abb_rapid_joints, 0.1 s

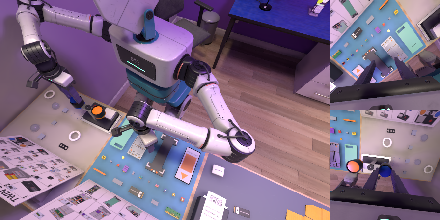R joints 121 47 -103 114 -67 91 56, 390 -190 195, 0 0 -100, 15 -99 0, 44. L joints 98 54 -82 126 -78 99 -130, 351 200 147, 0 0 -100, -39 -92 0, 72. Torso joints 303. Base. Camera 495 387 826, -41 -27 -87, -58 81 2
T_ROB_R: MoveAbsJ [121.3,46.8,-103.0,114.0,-66.8,90.9,56.3], vmax, fine, tool0;
T_ROB_R: g_MoveTo 44.3;
T_ROB_L: MoveAbsJ [97.8,53.5,-82.2,125.8,-77.9,98.5,-129.6], vmax, fine, tool0;
T_ROB_L: g_MoveTo 71.9;
Set_torso [302.8];
Set_base [0.0,0.0,0.0];

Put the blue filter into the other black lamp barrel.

T_ROB_R: MoveAbsJ [120.8,46.7,-103.2,114.2,-67.2,90.4,56.5], vmax, fine, tool0;
T_ROB_R: g_MoveTo 39.4;
